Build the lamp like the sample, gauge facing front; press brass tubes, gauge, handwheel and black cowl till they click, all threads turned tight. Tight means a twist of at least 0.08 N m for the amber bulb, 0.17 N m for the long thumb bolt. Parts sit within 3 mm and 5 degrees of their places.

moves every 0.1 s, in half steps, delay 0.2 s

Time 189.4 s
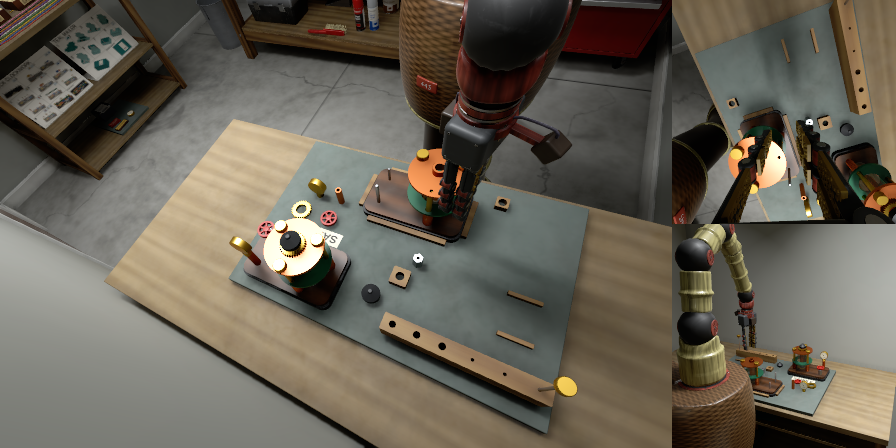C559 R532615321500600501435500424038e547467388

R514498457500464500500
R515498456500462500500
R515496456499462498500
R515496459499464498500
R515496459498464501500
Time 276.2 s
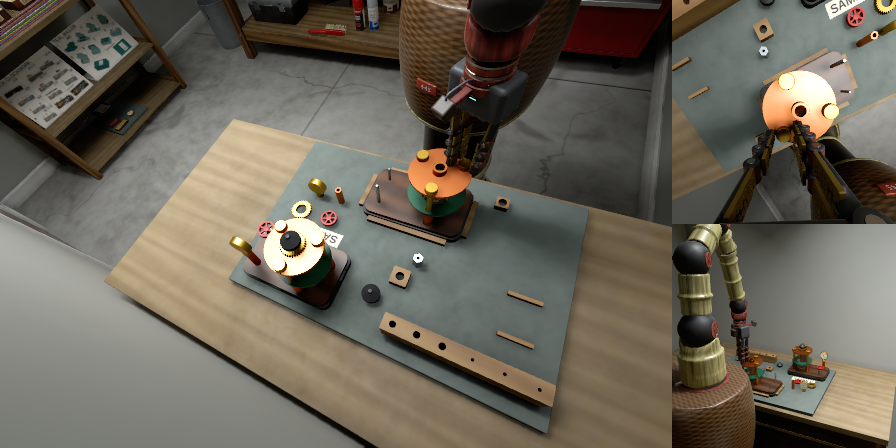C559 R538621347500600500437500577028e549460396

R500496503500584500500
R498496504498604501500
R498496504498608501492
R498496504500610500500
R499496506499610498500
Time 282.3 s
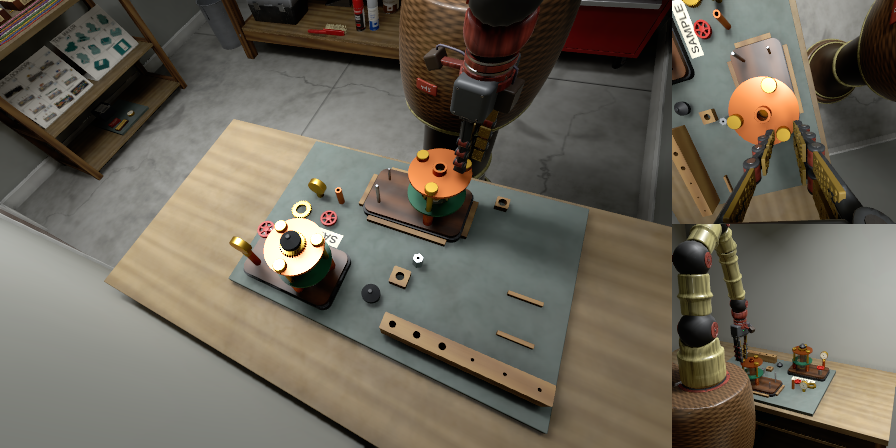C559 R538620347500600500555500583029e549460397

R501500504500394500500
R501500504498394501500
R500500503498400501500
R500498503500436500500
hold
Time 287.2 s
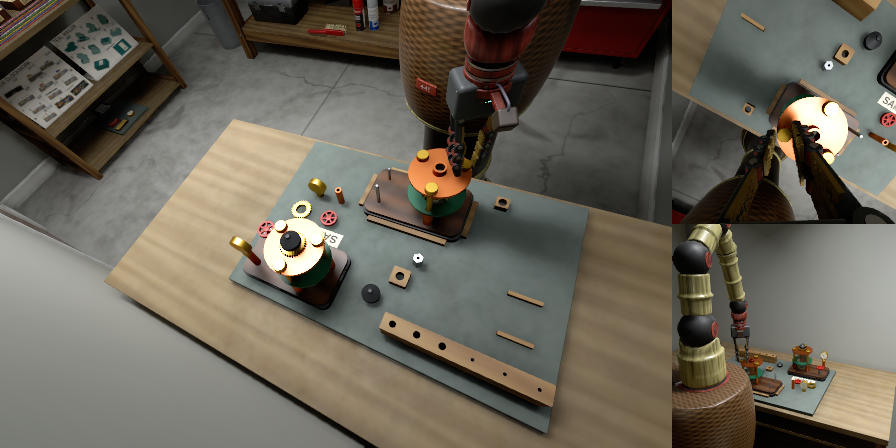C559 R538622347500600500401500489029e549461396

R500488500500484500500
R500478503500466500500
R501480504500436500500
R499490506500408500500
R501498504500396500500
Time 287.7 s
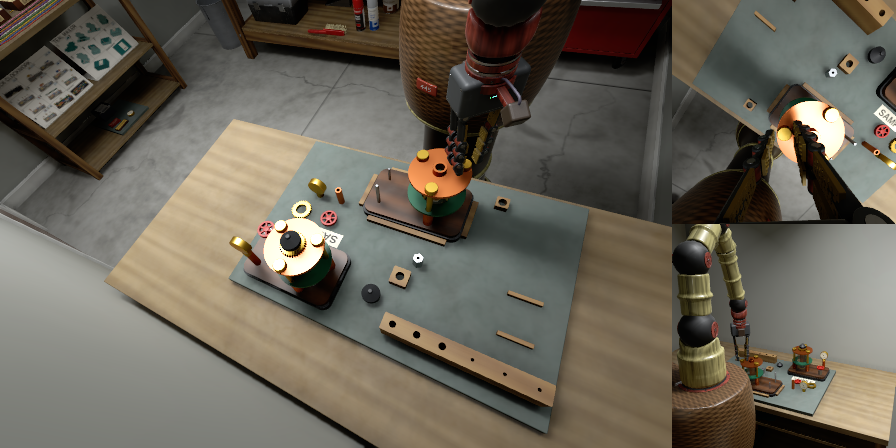C559 R538620346500600500403500476029e550460397

R500498503500394500500
R500498503500392500500
R500496503500392500500
R499496506502394499500
R498496504502394499500
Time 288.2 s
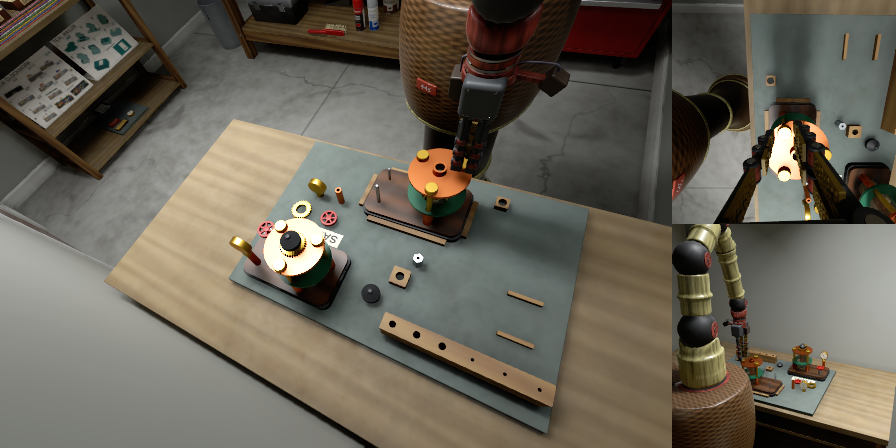C559 R538619347499600499470499405029e550459398

R500498503500394500500
R500498503500394500500
R501496504500394500500
R500496503500392500500
R500496503500392500500
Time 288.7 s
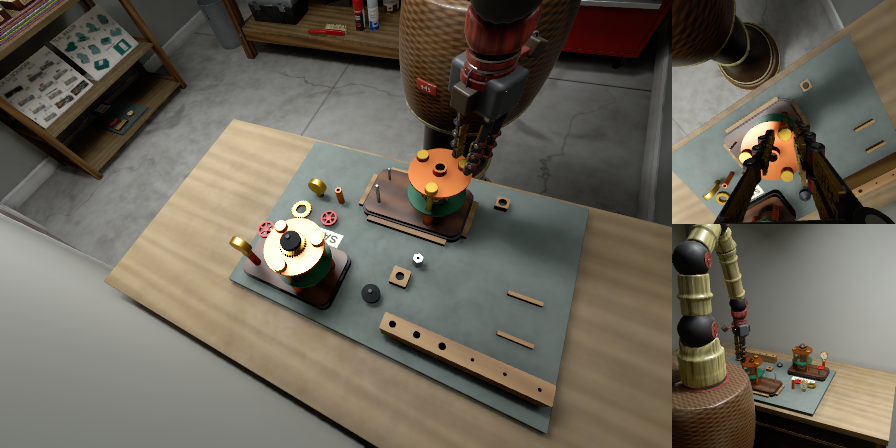C559 R538619347500600500563500422029e550459398

R500498503500394500500
R500498503500394500500
R500500503500394500500
R500500503500394500500
R500502503500394500500
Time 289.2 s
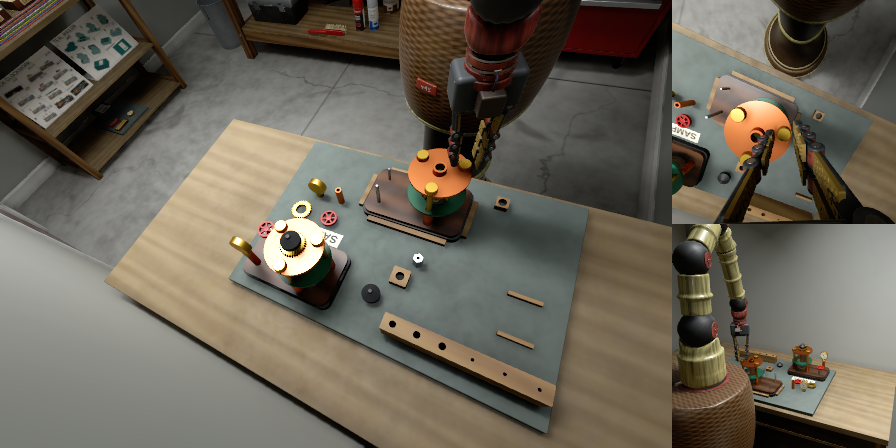C559 R538619347500600500600500510029e550459398

R500502503500392500500
R501502502500392500500
R501500502500394500500
R500500503500394500500
R500500503500394500500
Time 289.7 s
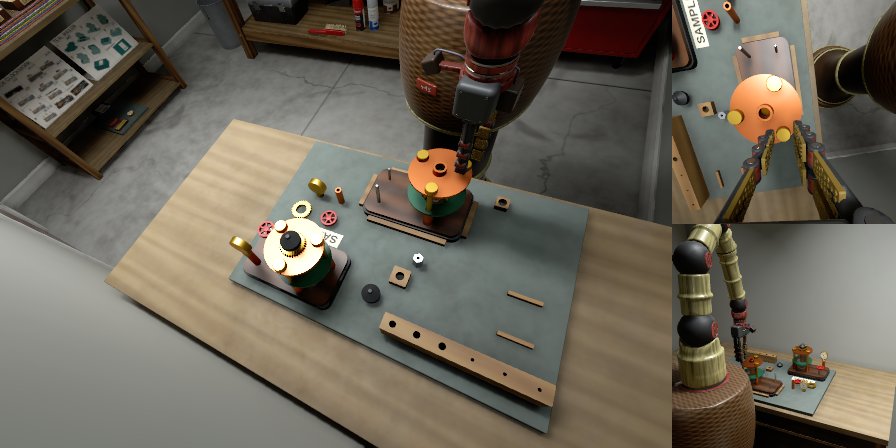C559 R538621347500600500547500589029e549460397

R500500503500394500500
R500500503500392500500
R501500504500400500500
R503500503500438500500
R501498502500478500500
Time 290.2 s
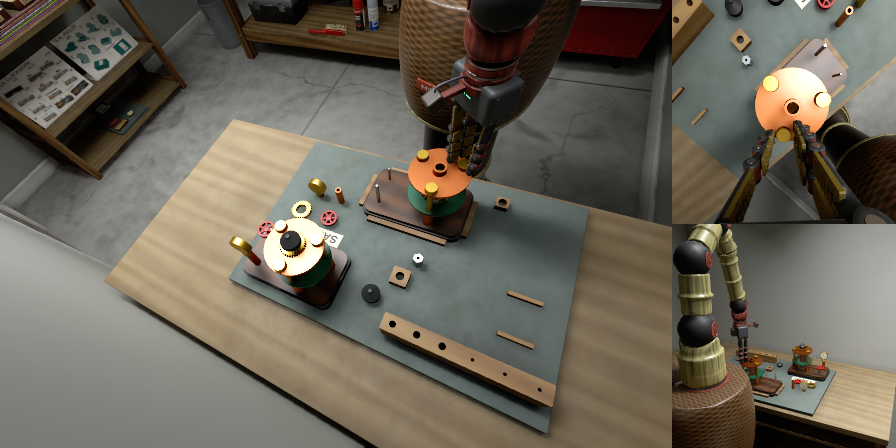C559 R538621347500600500461500592029e549460396

hold
hold
R499498506499500498486
hold
R500496503498502501500
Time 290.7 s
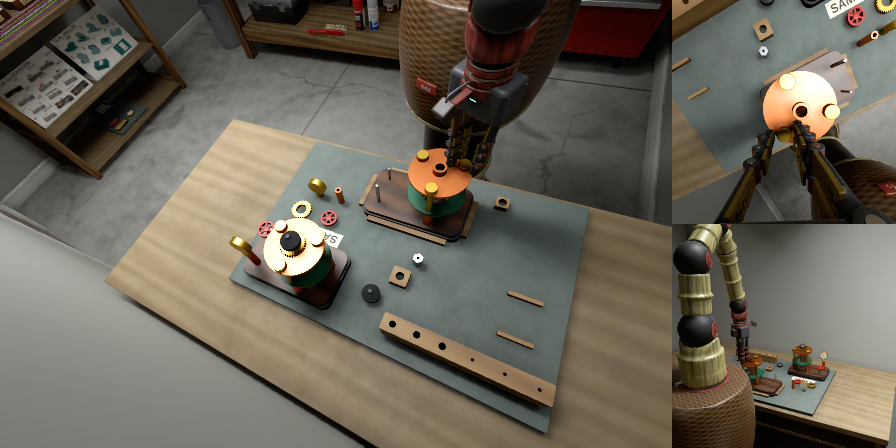C559 R538622346500600500437500578029e549461395

R501496502498510501500
R500496503500544500500
R500498503500584500500
R498496504500604500500
R498496504500610500500
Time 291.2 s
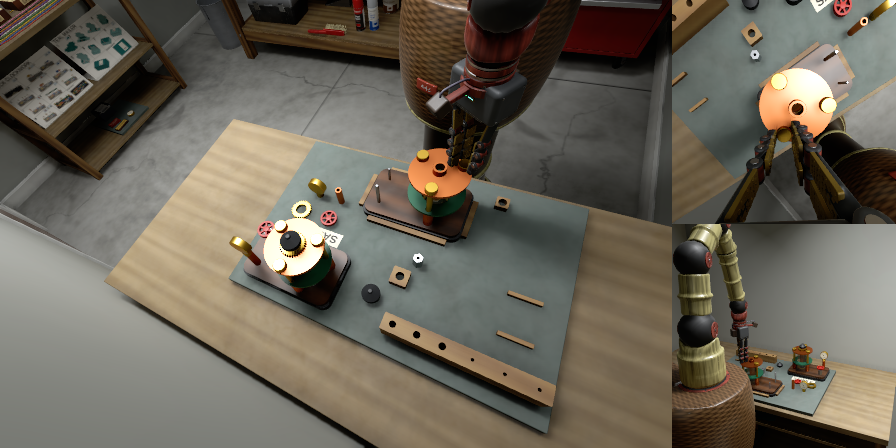C559 R538622346500600500456500590023e549460395

R498496504500610500492
R499496506500610500500
R498496507498610501500
R498496507498610501500
R498496507500610500500
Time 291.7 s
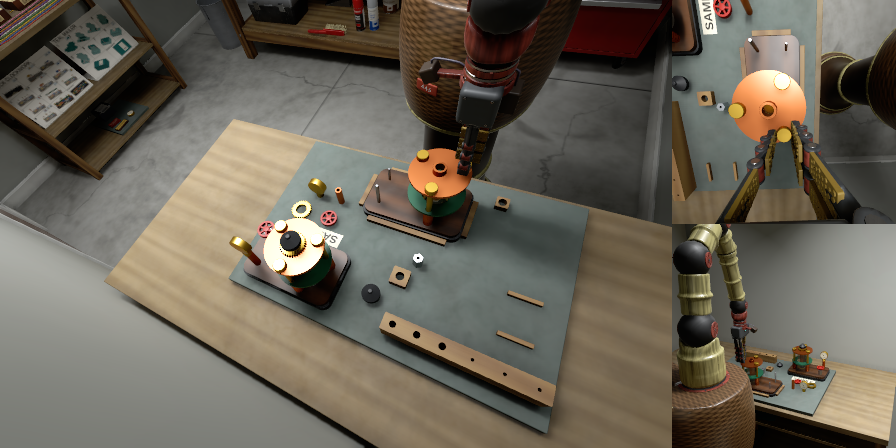C559 R538622346500600500552500585022e549461395

R499496508500610500500
R499496508500610500500
R501496507500610500500
R502496509500610500500
R502496509500610500500
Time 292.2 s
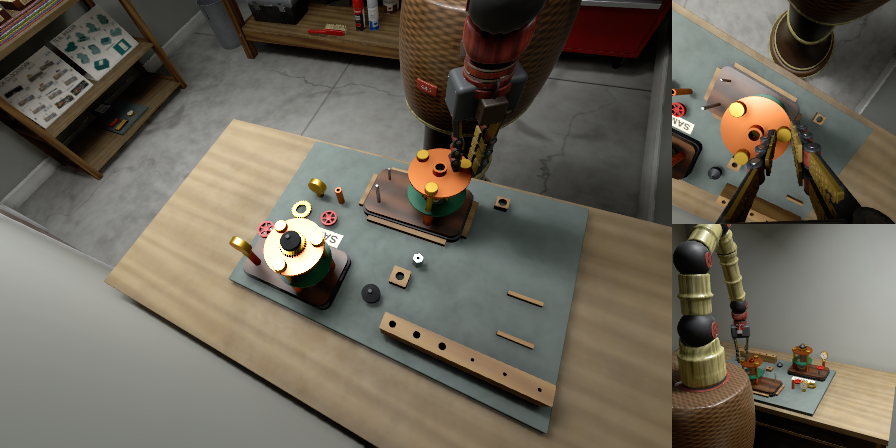C559 R538622346500600499600500500022e549460396

R502496509500608500500
R502496509502608499500
R504496507502610499500
R504496507500610500500
R504496507500610500500
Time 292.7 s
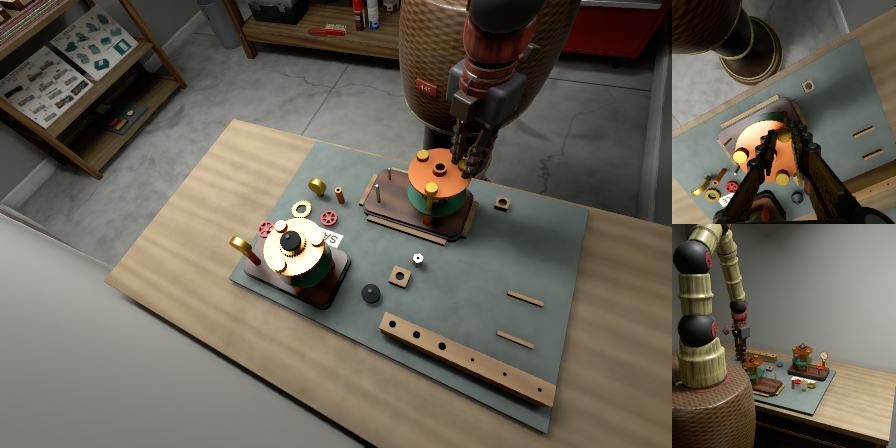C559 R538622346499600499553500415022e549460396

R505496506499610498500
R504496505499610498500
R504496505499610498500
R504496505499610498500
R504496505499610498500
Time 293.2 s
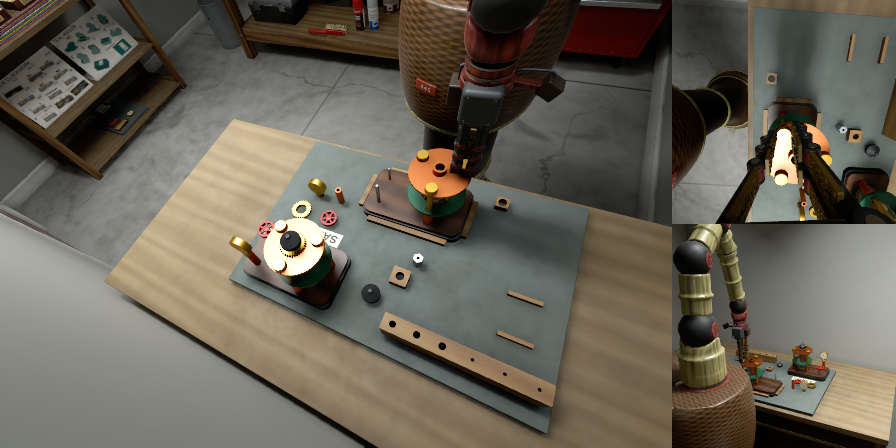C559 R538622347499600500456499410022e550461396

R501496504499610498500
R501496504499602498500
R501496504500564500500
R501496504500524500500
hold
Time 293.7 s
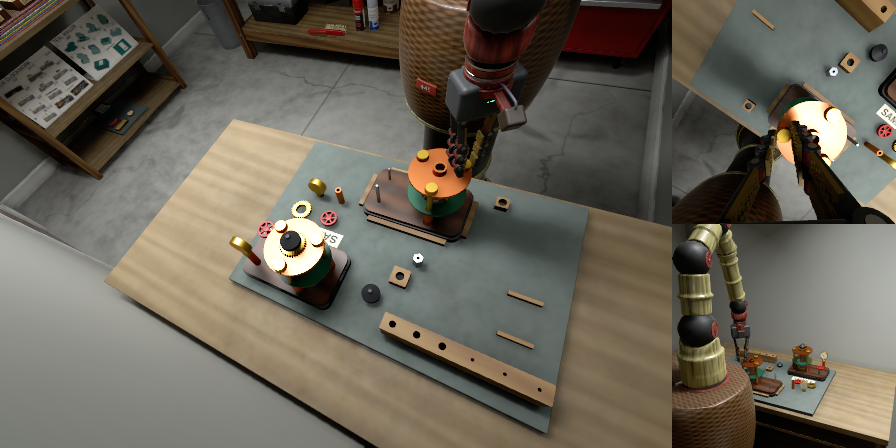C559 R538622346500600500401500484022e549461396

R501496504500500500500
R501496504500500500510
R501496504500500500507
hold
hold
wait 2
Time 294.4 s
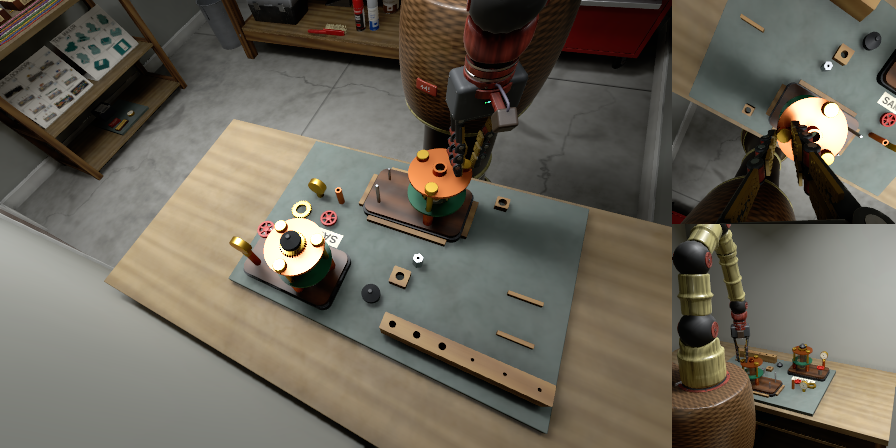C559 R538622346500600500401500489022e549461396

R501496502500496500500
R501488502500484500500
R500478503500466500500
R500480503500434500500
R499490506500408500500
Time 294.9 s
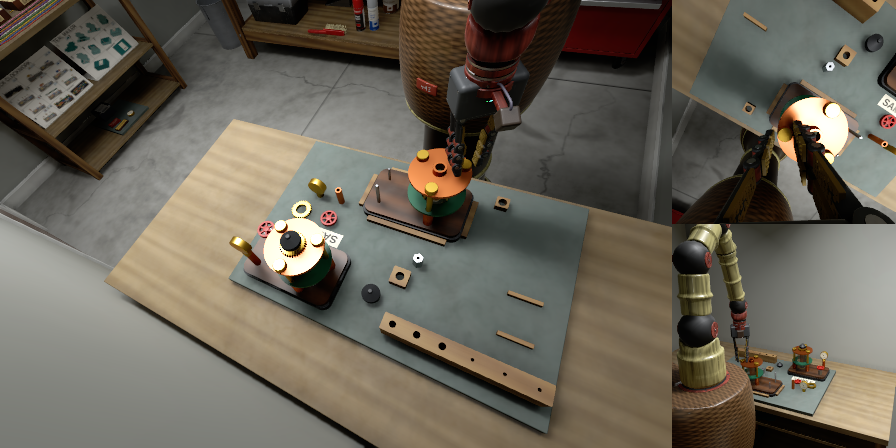C559 R538621347500600500401500484029e550460396

R501496504500396500500
R500498503500394500500
R500498503500394500500
R498498504500394500500
R498496504500392500500
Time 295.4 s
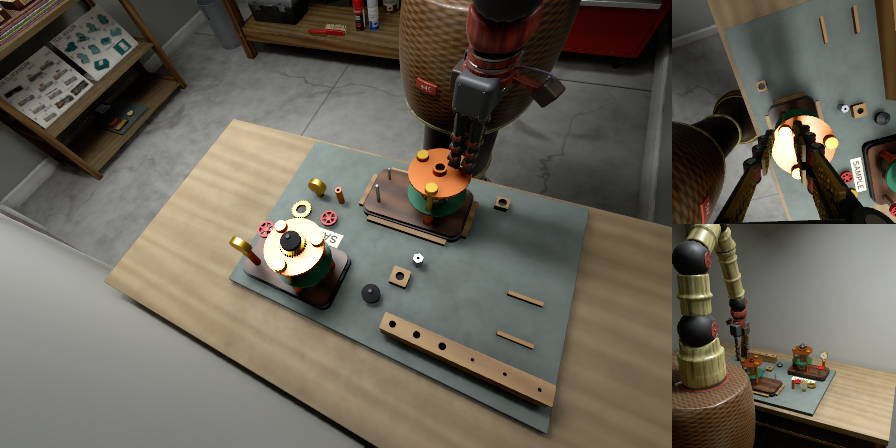C559 R538619347500600499443499418029e550459398

R500496503500392500500
R500496503501394502500
R500496503501394502500
R500496503502394499500
R500498503502394499500
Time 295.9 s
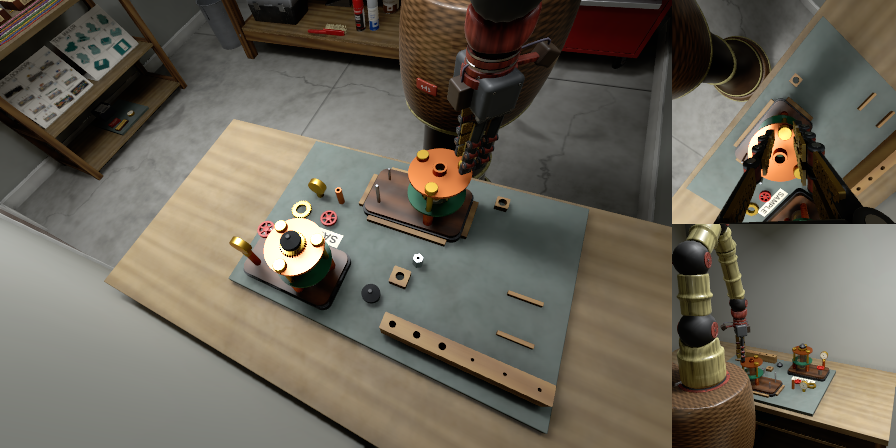C559 R538619347499600500537500407029e550459398

R500498503500392500500
R500498503500392500500
R500500503500394500500
R500500503500394500500
R500500503500394500500
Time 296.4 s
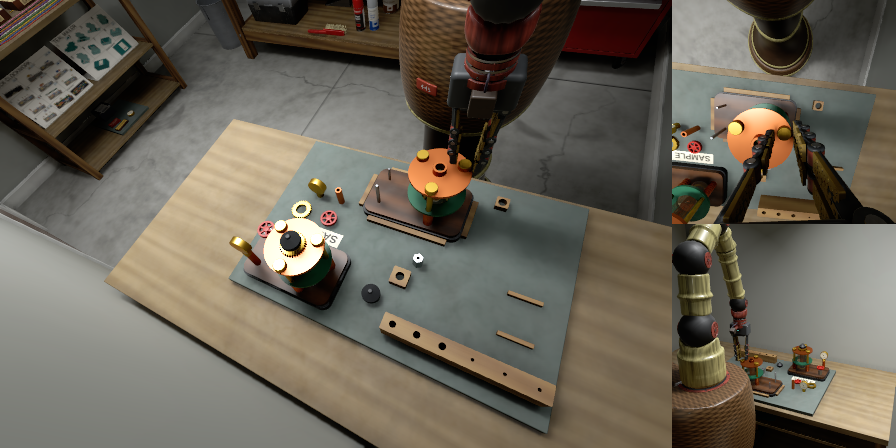C559 R538619347500600500598500480029e550459398

R500500503500394500500
R500502503500394500500
R501502502500392500500
R501500502500392500500
R500500503500394500500
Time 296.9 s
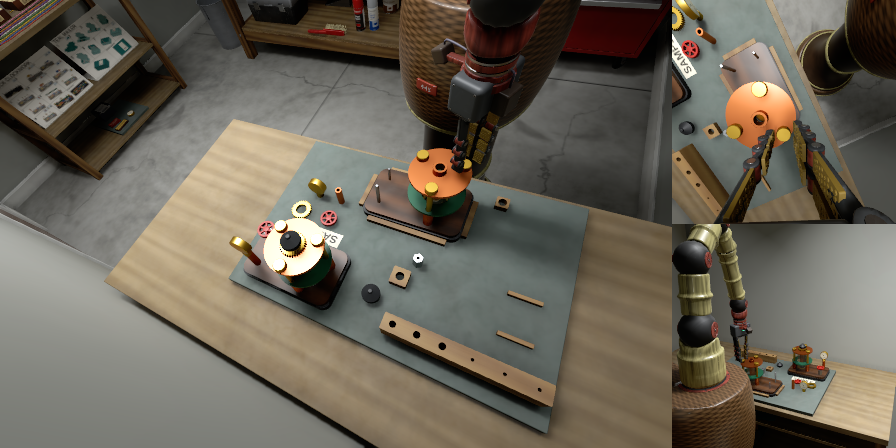C559 R538620347500600500571500571029e549460397

R500500503500394500500
R501502504500394500500
R503502503500394500500
R501500504500400500500
R500498503500436500500
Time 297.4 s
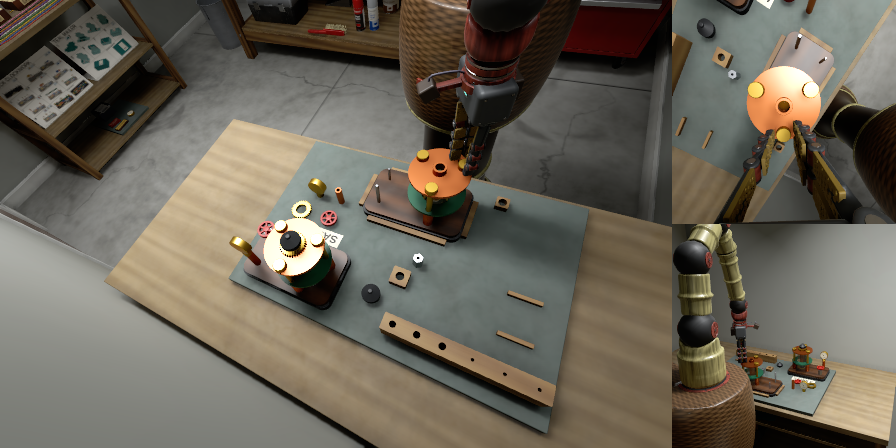C559 R538621347500600500480500598029e549460396

hold
hold
hold
R500498503499500498486
hold
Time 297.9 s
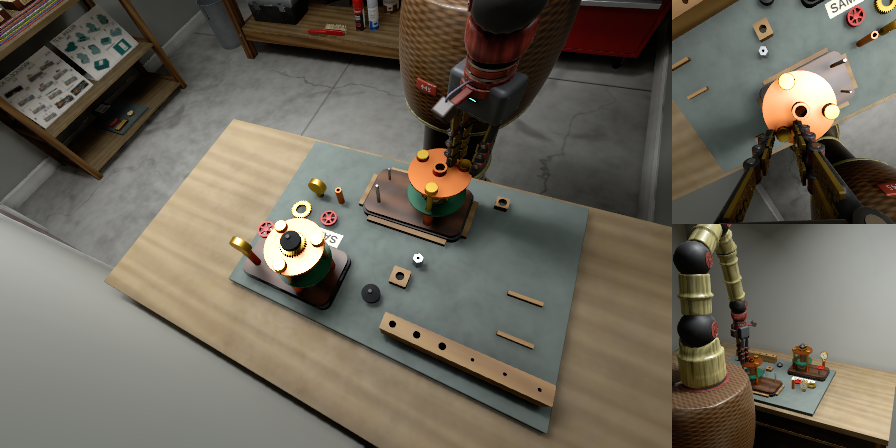C559 R538622347499600500437499578029e549460395

hold
hold
hold
hold
hold
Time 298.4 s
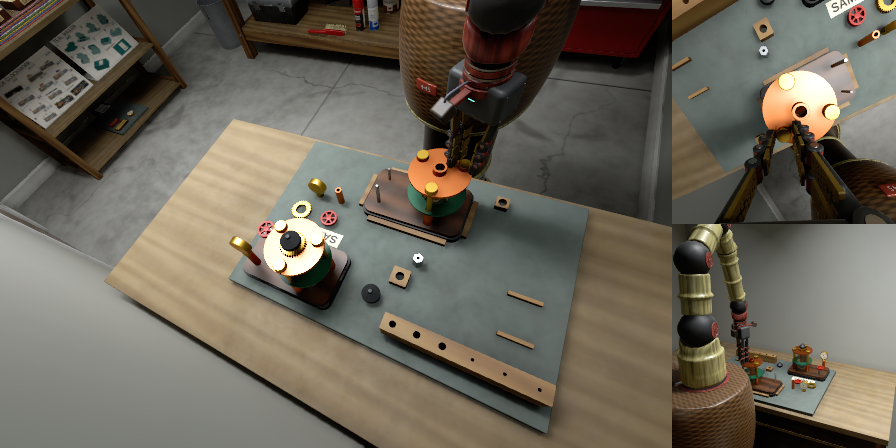C559 R538622347500600500437500577024e549461395

hold
R500496503500500500492
hold
R500496503500524500500
R500496503500568500500
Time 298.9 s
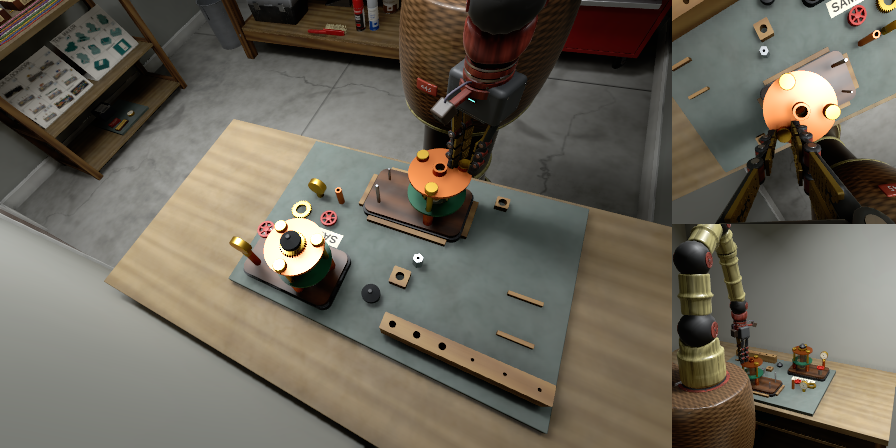C559 R538622346500600500437500578022e549461395

R500496503500598500500
R498496504500608500500
R499496506500610500500
R499496506500610500500
R499496506500610500500
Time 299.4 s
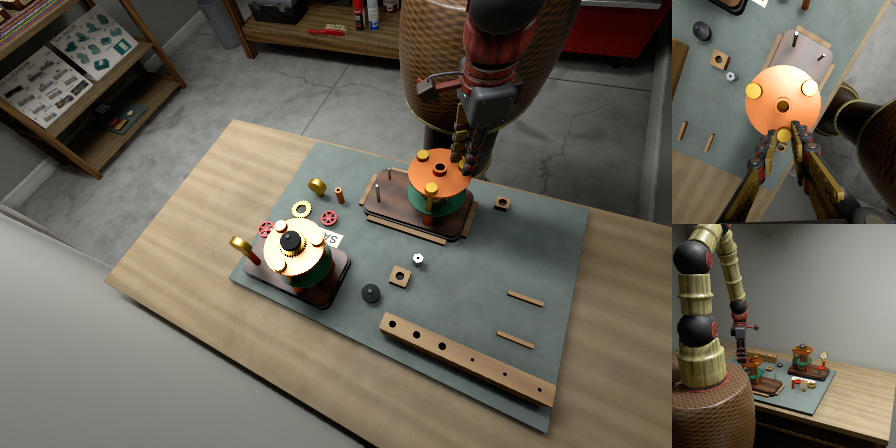C559 R538622346500600500504500600022e549461395

R499496506500610500500
R499496506500610500500
R501496507500608500500
R501496507500608500500
R501496507500610500500
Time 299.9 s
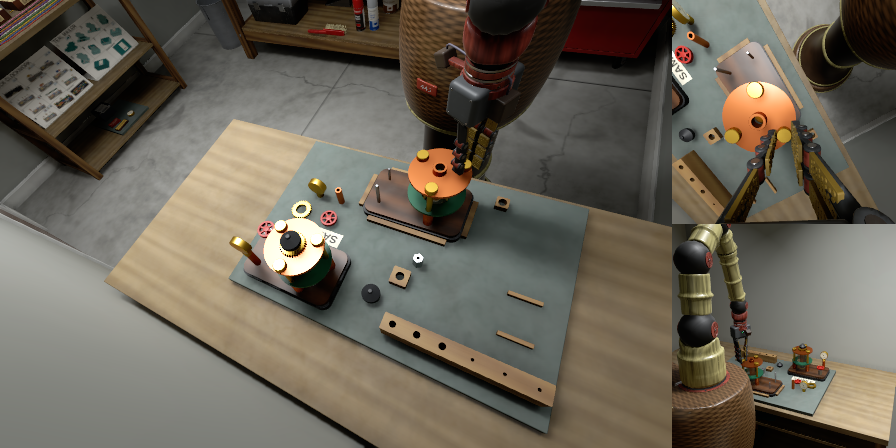C559 R538622346500600500587500549022e549461395

R501496507500610500500
R501496507500610500500
R502496509500610500500
R502496509500610500500
R504496507500610500500
